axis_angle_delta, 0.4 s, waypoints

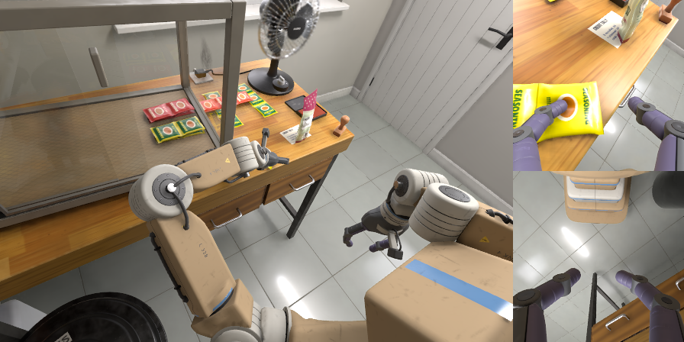R 281 24 98, 0 0 -100, 0 100 0, 42, tips 0 -30 146, 0 28 147. L 570 276 26, 69 -28 -67, -14 -96 26, 73, tips 0 44 146, 0 -46 147. Camera -53 314 674, 65 0 -76, 17 -98 14

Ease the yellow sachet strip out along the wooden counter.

right position: 0.0 0.0 0.0; rotation: 0.85 -0.53 0.01 0.1; gripper: 4.2; thumb: 0.0 0.0 0.0; index: 0.0 0.0 0.0
left position: -0.1 -2.8 -0.4; rotation: -0.14 -0.08 -0.99 3.4; gripper: 6.9; thumb: 0.0 0.0 0.0; index: 0.0 0.4 0.1
